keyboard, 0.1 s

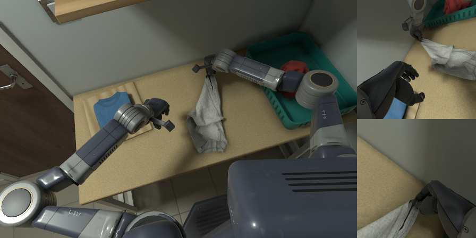R 71 814 650, 0 100 0, -25 0 97, 0, tips 10 54 118, 18 49 123, 1 61 127, -12 51 121, -27 52 110. L -126 724 378, 0 100 0, -34 0 -94, 47, tips 15 -16 124, 21 -78 126, 4 -78 125, -12 -78 121, -27 -80 109. Base. Camera 1687, -8 88 46, 100 9 0

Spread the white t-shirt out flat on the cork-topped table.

R> f7 w4
